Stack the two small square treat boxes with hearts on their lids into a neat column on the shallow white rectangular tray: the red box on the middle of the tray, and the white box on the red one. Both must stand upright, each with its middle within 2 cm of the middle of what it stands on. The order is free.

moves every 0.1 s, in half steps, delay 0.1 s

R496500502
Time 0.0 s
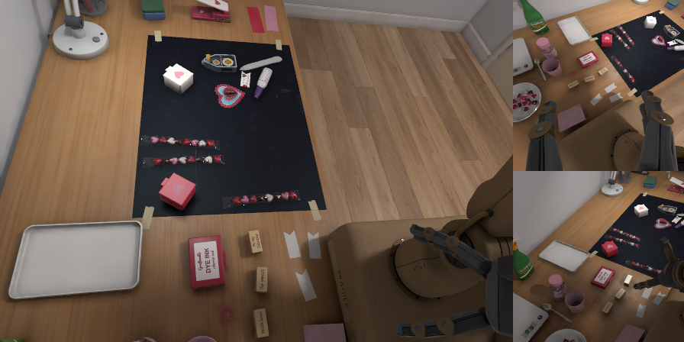C560 R569591265438573529536493593106t500437622i510562623m490562623e600542301

R493502505t500506500i500494500m500494500
R490506506499500498500t500512500i500489500m500489500
R479510513500502496500i500489500m500489500
R469516519500504494500t500510499i500490499m500490499
R460522525500504494500t500501501i500499500m500499500
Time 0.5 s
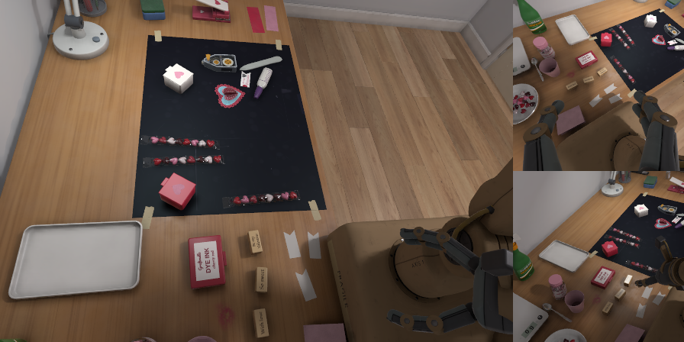C560 R566592267440574530537492593090t500448623i510551624m490551624e603543302

R455526527500502494500t500510502i500492501m500492501
R454526530497502493500t500499500i500498500m500498500
R454526530497502493500t500500499
R452524530495500493500t500499498i500502499m500502499
R450526531493500494500t500510500i500492500m500492500
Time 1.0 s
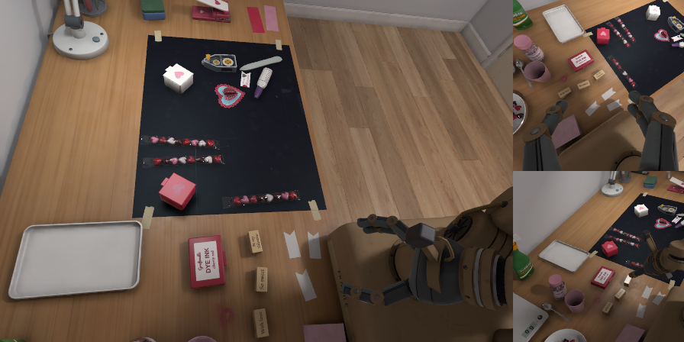C560 R554599274447579530539491592081t500451623i510546624m490546624e617543297

R449528534494498496500t500501500i500500499m500500499
R449530534492496497500t500499500i500501500m500501500
R448530536490496497500
R447532539490494502500
R446536542491494506500
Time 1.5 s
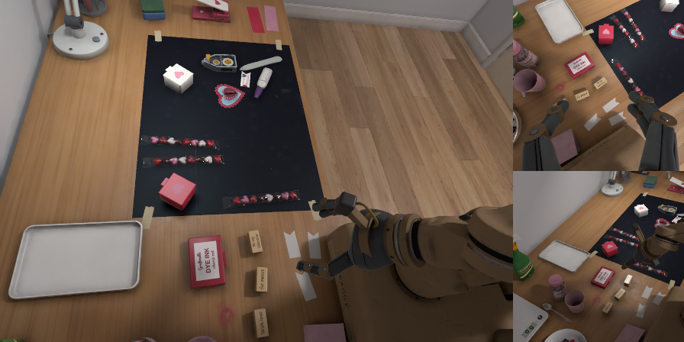C560 R541608283450584523537497593079t500453623i510546623m490546623e618539282

R445536544490494508500
R443538545492494512500
R441540546493496516500
R438540545496498517500
R436540550501502519500
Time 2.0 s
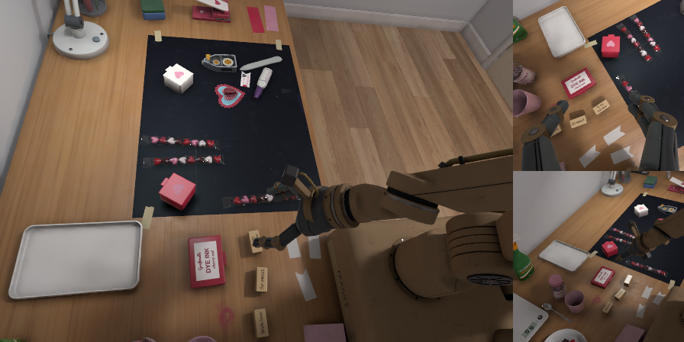C560 R525619294442580514532507594080t500452623i510547623m490547623e599537278

R432544551506506521500
R429546553514512523500
R428546547517514521500
R433546542519514520500
R445540535518512517500
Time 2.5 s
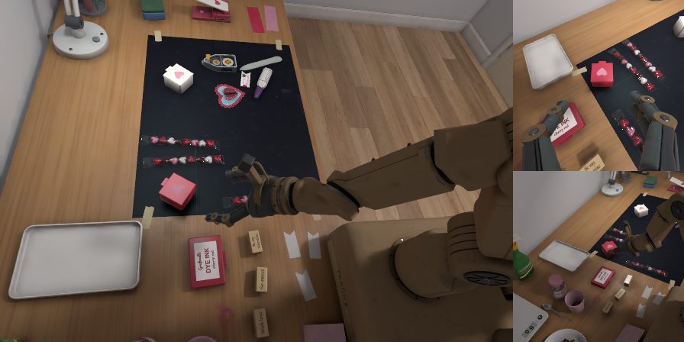C560 R506630306430566525538505592080t500452623i510547623m490547623e574545285

R457530526513508512500
R472518516509506507500
R486510508504504505500
R493506503
hold
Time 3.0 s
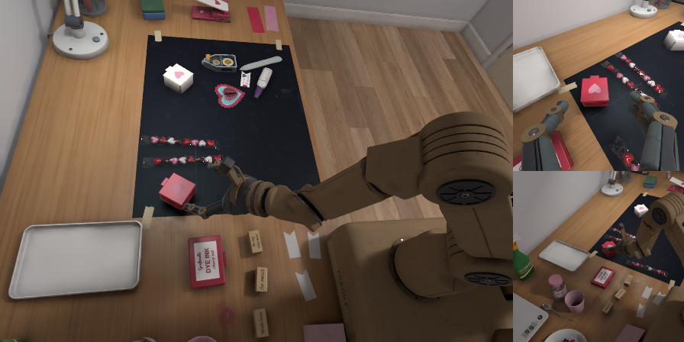C560 R498636312426558535544500590080t500452623i510547623m490547623e562554287

hold
R498504501t500501500
R488518503503500503500t500505500i500496500m500496500
R474538506505500507500
R464560513506500509500i500496500m500496500
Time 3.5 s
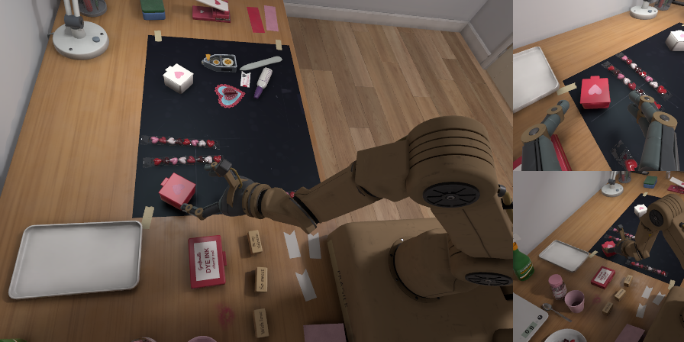C560 R496639312425556536544500590076t500455623i510545623m490545623e559557287

R459572517504500509500t500502500i500496500m500496500
R470554512502500506500i500495500m500495500
R487526505t500502500
R496508502t500503500i500495500m500495500
Rt500503500i500495500m500495500
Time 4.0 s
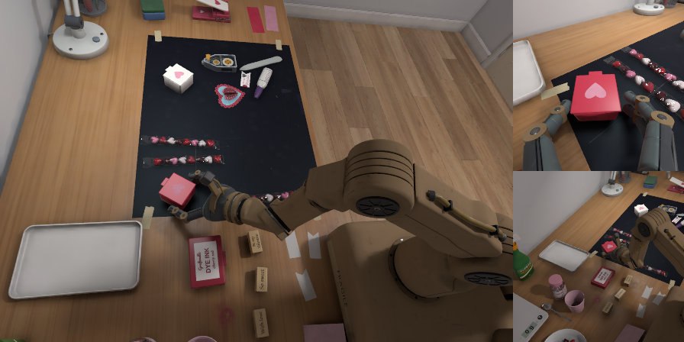C560 R489651315423551538544499590067t500458623i510539623m490539623e550572289

Rt500503500i500495500m500495500
Rt500503500i500495500m500495500
Rt500503500i500495500m500495500
Rt500503500i500495500m500495500
Rt500503500i500495500m500495500
Rt500500499i500495500m500495500
Rt500502500i500499500m500499500
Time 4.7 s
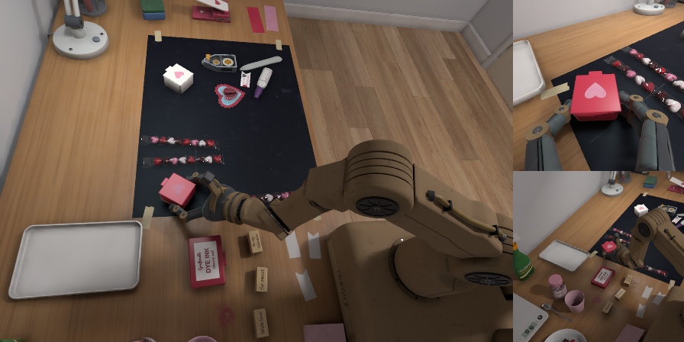C560 R489651315423551538544500590054t500462623i510531623m490531623e550572289

Rt500508499i500495499m500495499
Rt500515498i500492498m500492498
Rt500516498i500490498m500490498
Rt500516498i500488498m500488498
R499496503
R497488499
R492470490500492500500
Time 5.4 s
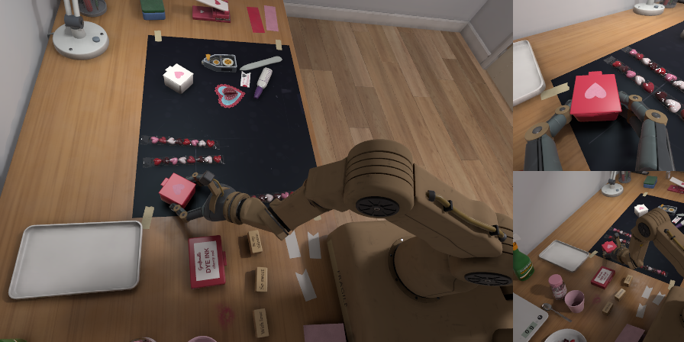C560 R489651315423551538544500590051t500464622i510529623m490529623e550572289

R482452482500484500500
R465450467500476500500
R449458449500470500500
R443472439500468500500
R439486434498466501500
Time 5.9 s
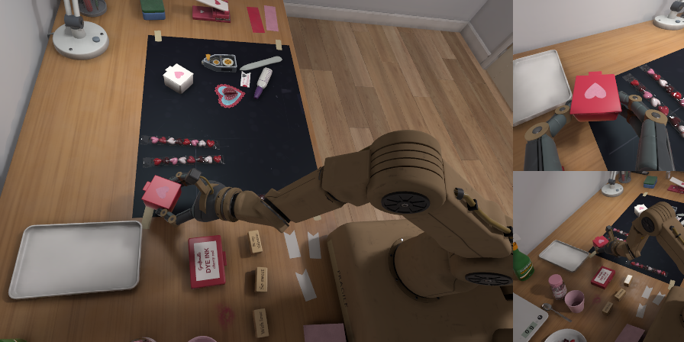C560 R481640307418551525528499596051t500464622i510529623m490529623e554565288

R437500435498466501500
R440506438500466500500
R447512444500470500500
R458514455498476501500
R469512467498482501500
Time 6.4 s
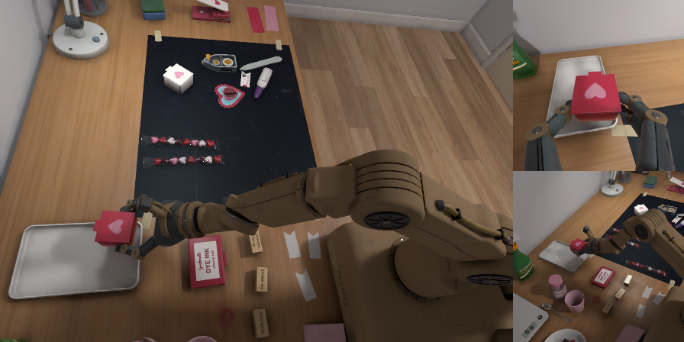C560 R465640289414552500499499600051t500464622i510529623m490529623e550571285

R481510480498488501500
R489508489498492501500
hold
R498502501
hold
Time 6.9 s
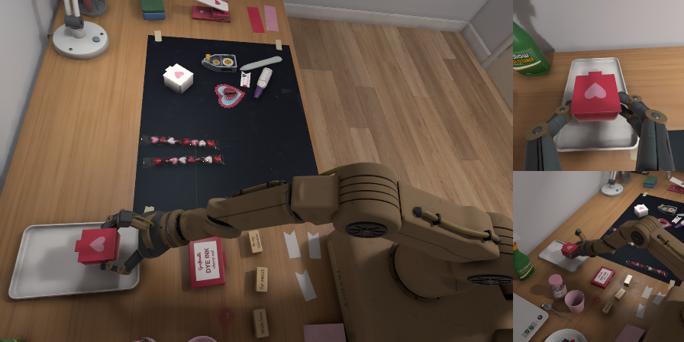C560 R460642284415552491489500599051t500464622i510529623m490529623e547577284

R500500500
hold
R498500501
R489502500
R480506498
R465514495501502502500
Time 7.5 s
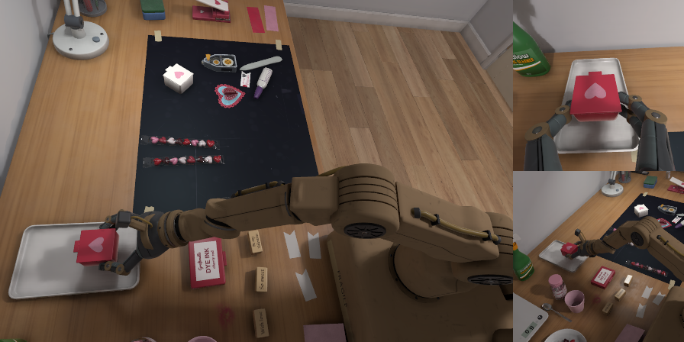C560 R459642284415552490489500599051t500464622i510529623m490529623e547578284

R457524494
R463532494
R474534495
R485524500
R493512503
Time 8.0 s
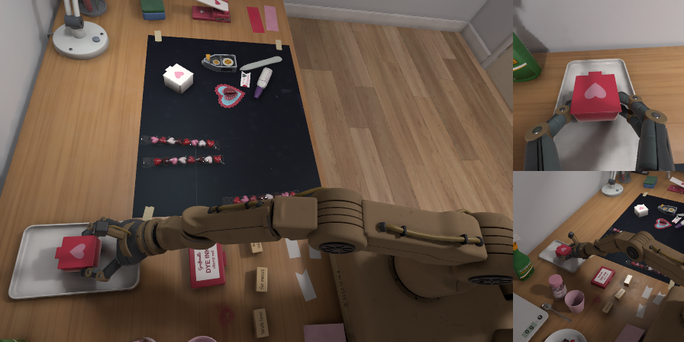C560 R450649282414551491490499599051t500464622i510529623m490529623e544593283

R499506503
hold
hold
R498500501t500512499i500491499m500491499
R498498501t500504500i500497500m500497500
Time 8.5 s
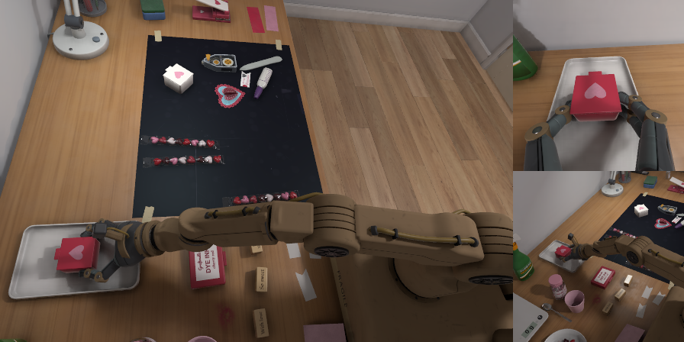C560 R450651282414551491490499599051t500464622i510529623m490529623e544596283

Rt500499500i500501500m500501500
Rt500499500i500501500m500501500
Rt500498500i500502500m500502500
Rt500498500i500502500m500502500
R503496503499500498500t500495500i500507500m500507500
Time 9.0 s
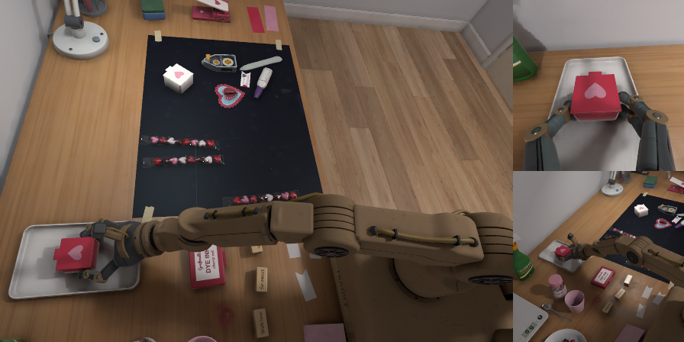C560 R449651282414551491490499599056t500462622i510532623m490532623e544596283

R509492505t500493500i500510500m500510500
R520482507500496496500t500496500
R531472513501494493500t500499500
R549466530502492495500
R563464548503490497500
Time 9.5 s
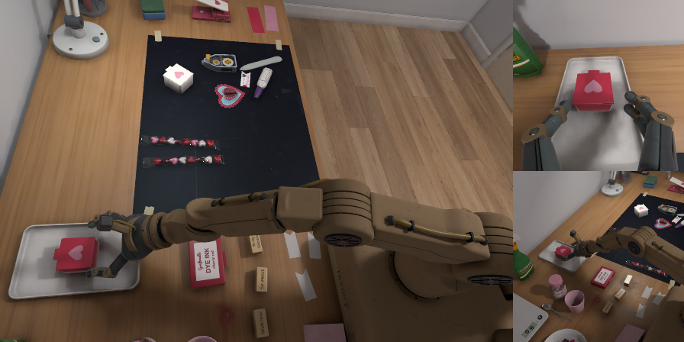C560 R455646284417554489487499599070t500456622i510541623m490541623e545587284

R571466562506488500500
R574470569507488501500
R574478576507490501500
R573486578509492501500
R573490578509492501500
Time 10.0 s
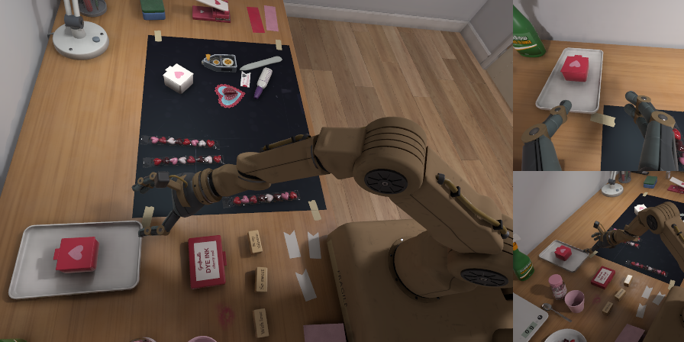C560 R474638302417554485477493597070t500457622i510541623m490541623e553569296

R571494579509494501500
R570500582509496501500
R570504582509496501500
R569510580508496499500
R567512579510498498500
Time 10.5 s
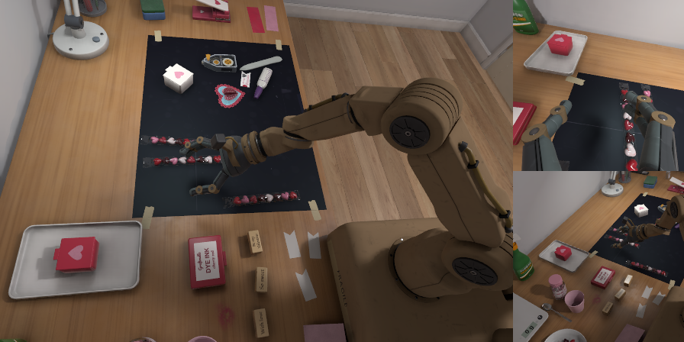C560 R494637323417554485473484595070t500457622i510541623m490541623e564565309

R561516570508500499500
R552520559506500498500
R538520545506500498500
R527516530506500498500
R516510517
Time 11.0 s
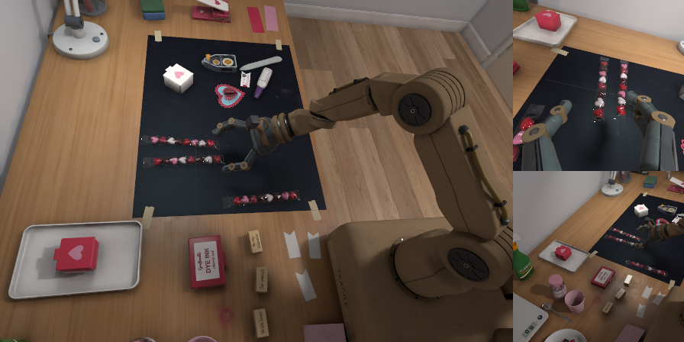C560 R508642339418555488472479594070t500457622i510541623m490541623e573568319

R506504509
hold
R500500500
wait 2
R498502501t500505500i500498500m500498500
R496506500t500511500i500492500m500492500
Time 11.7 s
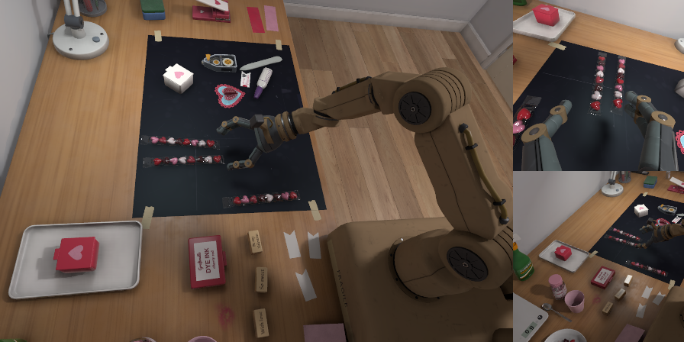C560 R510643341418556488472478593070t500457622i510541623m490541623e574568320

R491510499501498502500t500513500i500489500m500488500
R489512500t500509500i500488500m500488500
R488516498501498502500t500506500i500488500m500488500
R488518498501498502500t500504500i500495500m500495500
R490522497502498504500t500505500i500495500m500495500
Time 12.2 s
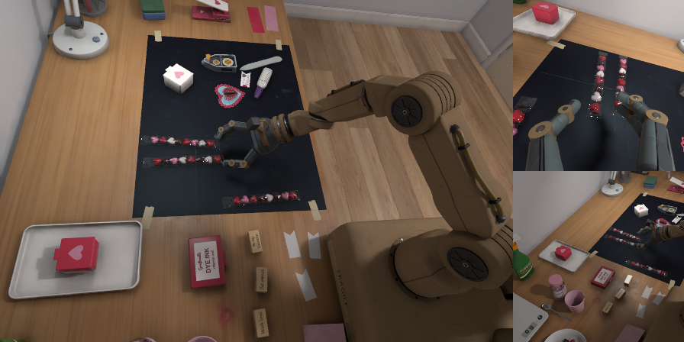C560 R508645341417555487471477593045t500470622i510529623m490529623e572572321

R491522499503498503500t500505500i500496500m500496500
R491522499503498501500t500502499i500498499m500498499
R493522499501498502500t500509498i500492498m500492498
R496518500t500503499i500497499m500498499
R498514501t500508499i500494499m500494499
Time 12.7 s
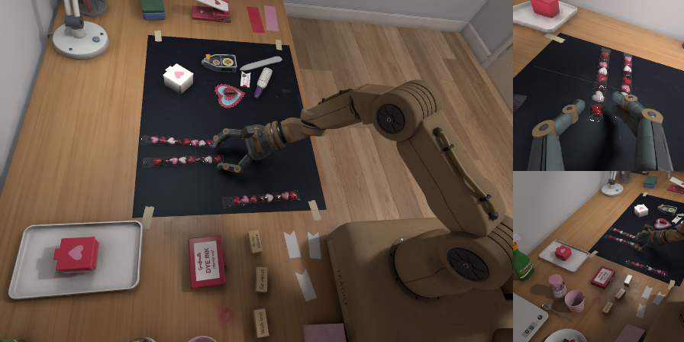C560 R506651340416553486469475592033t500476622i510523623m490523623e571578323

R500510500t500498501i500502501m500502501
R498506501
R498504501t500495501
Rt500495501
Rt500494502
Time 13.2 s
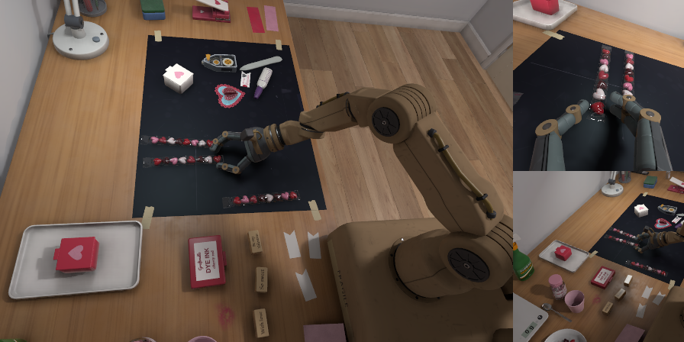C560 R505653340416553486469475592028t500480621i510522623m490522623e570580323

Rt500493502
Rt500498502i500497500m500497500
Rt500502501i500495500m500495500
Rt500503501
Rt500504501i500495500m500495500
Rt500504500i500495500m500495500
Rt500501500i500499500m500499500
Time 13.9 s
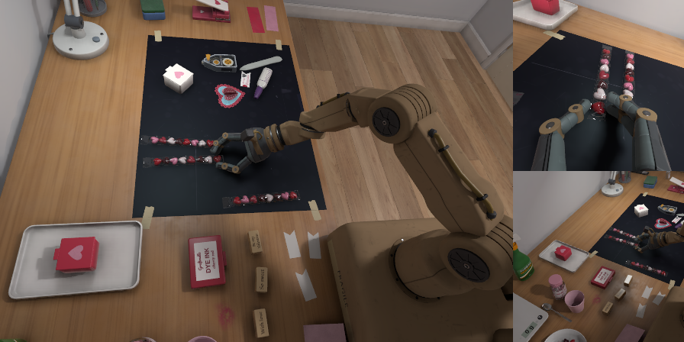C560 R506653340416553486469475592020t500483622i510517623m490517623e570580323

Rt500507497i500495498m500495498
Rt500514494i500490496m500489496
Rt500520491i500485494m500484494
Rm500483493
Rt500515493m500481493
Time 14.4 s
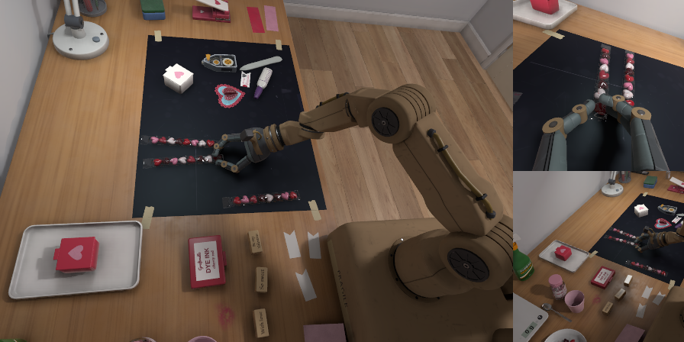C560 R505653340416553486469475592007t500489620i510505619m490516623e570580323

Rt500512495i500498500m500483494
Rt500509497i500502502m500485495
Rt500506498m500489497
Rt500502499i500501500m500496499
Rt500500499i500499498m500501500
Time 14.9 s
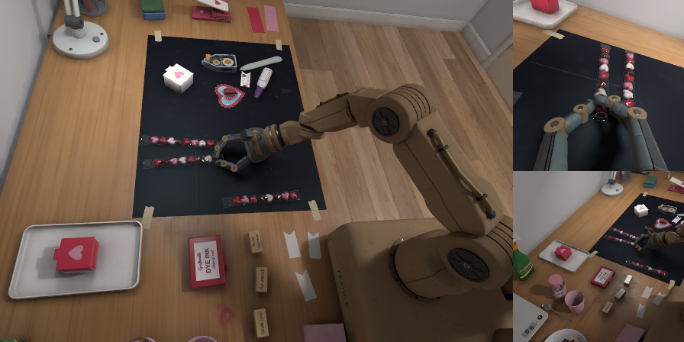C560 R505653340416553486469475592006t500489621i510503619m490517624e570580323

Rt500499499i500500498
Rt500499499i500501499m500501499
Rt500498500i500503501m500502500
Rt500497500i500504501m500503500
Rt500496500m500503500
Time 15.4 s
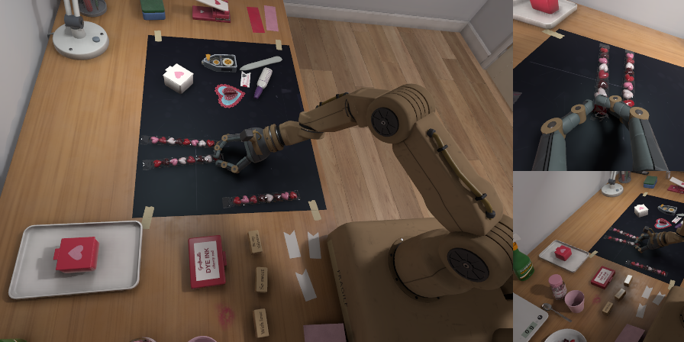C560 R505654340416553486469475592011t500487620i510503618m490520623e570580323

Rm500502500
Rm500499500
Rt500498501m500498500
Rt500498501
R500498500
R498498501506500498500
R496498502510498494500i500504501
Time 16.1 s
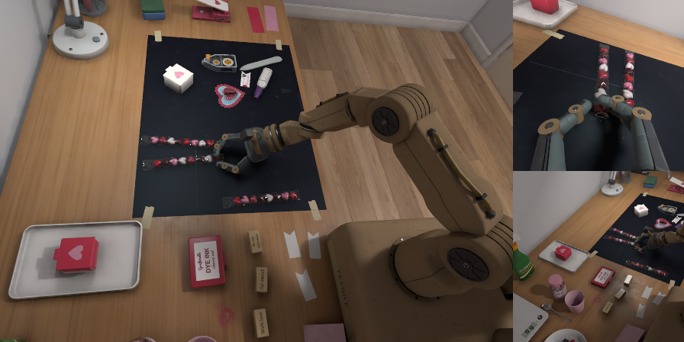C560 R505653340416553487469475592016t500483621i510506618m490520623e570579323

R496500502510498494500t500499501i500507503
R496504502511498495500
Rt500498501i500506502
hold
R497508503t500497501
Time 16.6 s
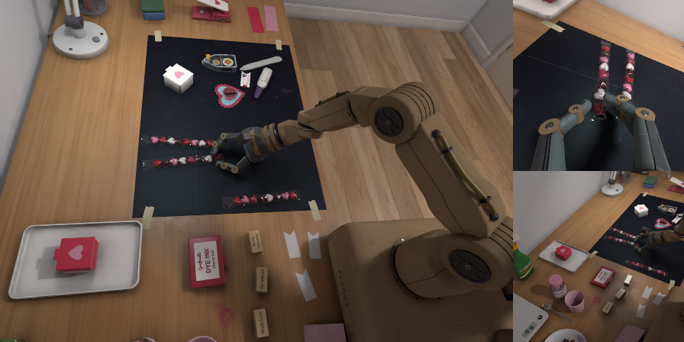C560 R505653340419557490467469589019t500484621i510513621m490520623e569577322

hold
Rt500496501
hold
Rt500498502i500501502m500497500
Rt500501502i500499502m500494500
hold
Rt500502501i500497501m500494500
Rt500503499i500497499m500495498
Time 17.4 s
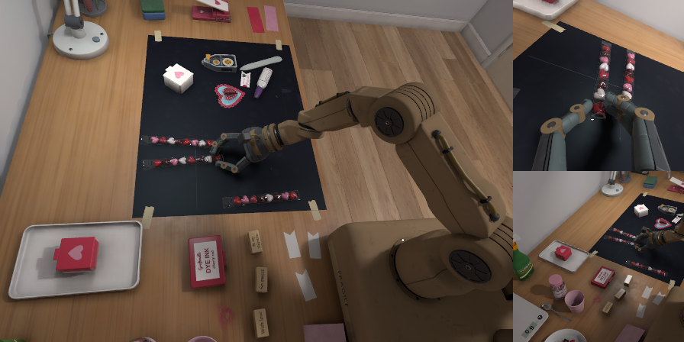C560 R505653340419557489467469589015t500486622i510514623m490516624e569577322

Rt500512495i500490496m500488495
Rt500520490i500485493m500482492
Rt500517491i500488494m500484493
Rt500515493i500492497m500481493
Rt500511495i500498500
Rt500510496i500500501
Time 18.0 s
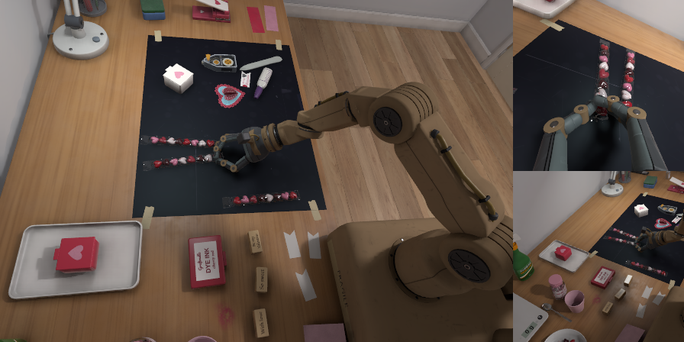C560 R505653341419557490467469589003t500491619i510500617m490517623e569578322

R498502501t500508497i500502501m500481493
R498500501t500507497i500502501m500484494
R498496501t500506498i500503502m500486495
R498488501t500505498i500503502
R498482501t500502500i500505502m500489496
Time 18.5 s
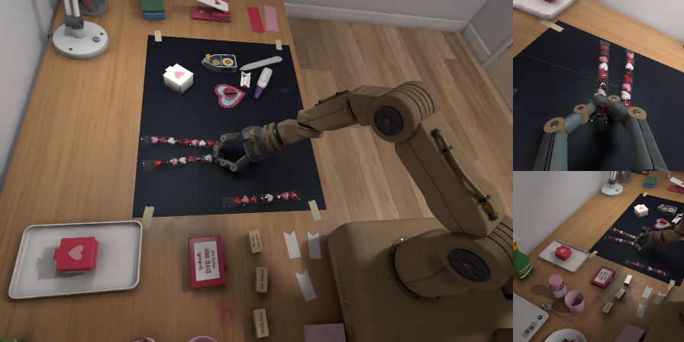C560 R505653341419557490467469589005t500490620i510502619m490516623e569577321

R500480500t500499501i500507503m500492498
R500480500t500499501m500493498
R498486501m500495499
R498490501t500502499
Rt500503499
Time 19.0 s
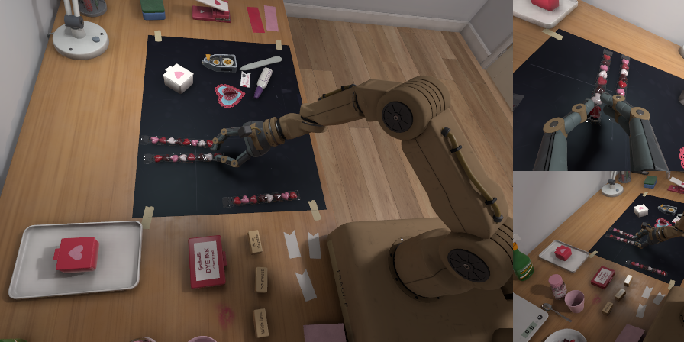C560 R505648341419557490467469589009t500487622i510509622m490511622e570573320

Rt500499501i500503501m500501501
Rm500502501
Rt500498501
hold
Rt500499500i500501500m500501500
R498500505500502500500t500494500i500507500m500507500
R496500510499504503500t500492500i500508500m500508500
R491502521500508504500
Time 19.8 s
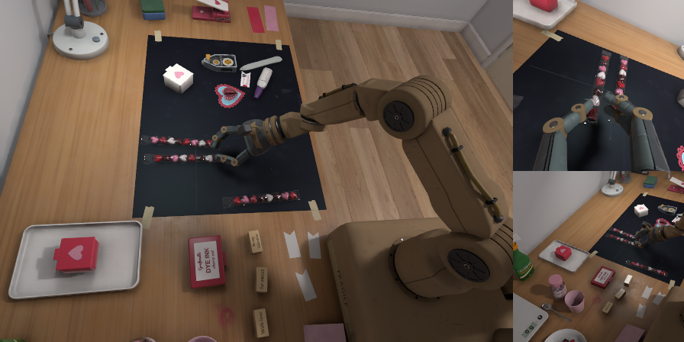C560 R505647342418557491468469589016t500484622i510515623m490515623e570573320

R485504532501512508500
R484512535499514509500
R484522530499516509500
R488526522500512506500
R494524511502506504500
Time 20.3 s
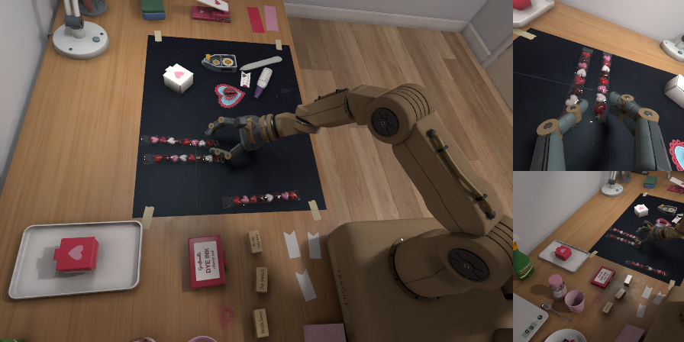C560 R501651349414551500480468593027t500479622i510520623m490520623e569579322

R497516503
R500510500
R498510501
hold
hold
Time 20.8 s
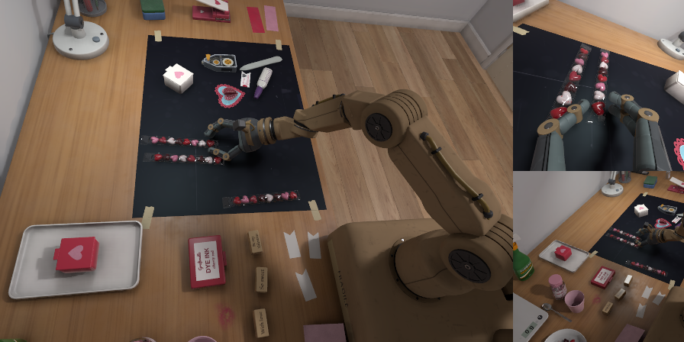C560 R501653350413550501482467593025t500481622i510520623m490520623e569583323

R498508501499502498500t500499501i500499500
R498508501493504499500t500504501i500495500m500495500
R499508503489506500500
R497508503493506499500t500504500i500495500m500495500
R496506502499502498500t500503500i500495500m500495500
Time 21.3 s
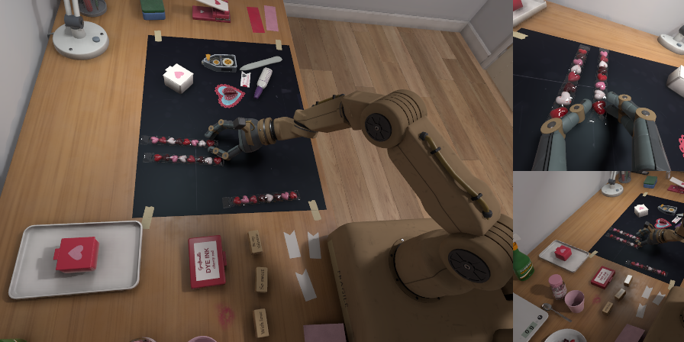C560 R501653350413550501485472595018t500484622i510516623m490517623e569583323

R498506501508498499500t500507497i500495498m500494498
R498506501513494499500t500515493i500490495m500488495
Rt500518491i500488494m500485493
R499504503504498498500t500514493i500492496m500485494
R498502501t500513495i500495499m500482493
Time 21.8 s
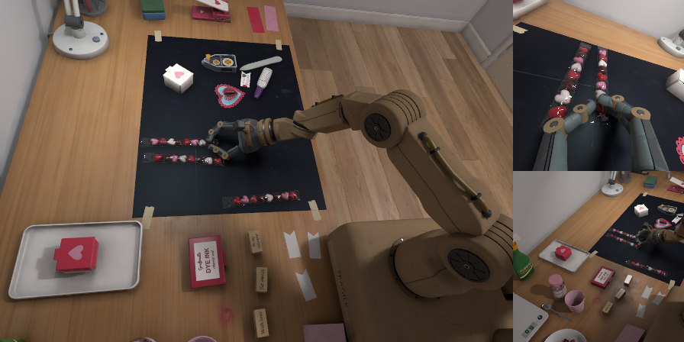C560 R501654350413550502483467593007t500490620i510505619m490518623e569583323

Rt500511495m500480492
Rt500510496m500480493
Rm500483494
Rt500508497i500502501m500485495
Rt500506498m500486496
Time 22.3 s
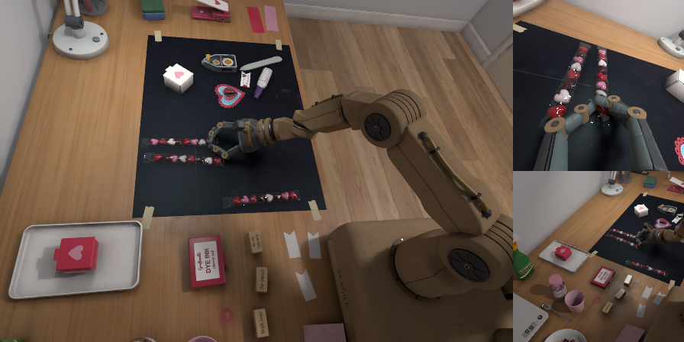C560 R501653350413550502482467593005t500491620i510502618m490518623e569583323

Rt500505498i500504502m500487496
Rt500505498
Rt500504499i500504502m500488497
R501502502500504500500t500503499m500489497
R502502504500508500500m500488496
R503504507500514500500t500503499i500502500m500490497
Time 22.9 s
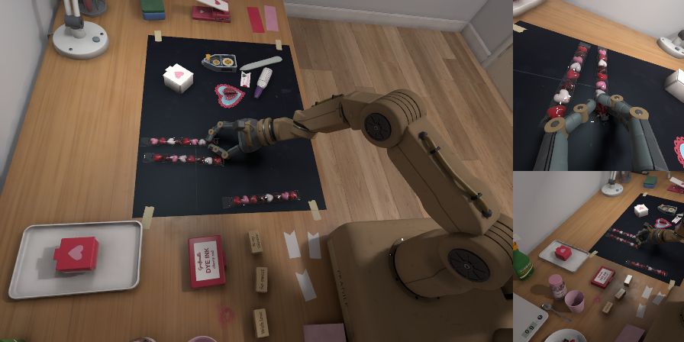C560 R501653351413550503484466593009t500489621i510506621m490518624e569583323

R506504510500522500500t500503499i500502500
R507504512499528498500m500489496
R506504510499532498500
R507504508500534500500t500504499i500499500m500488496
R507504506500534500500t500506498
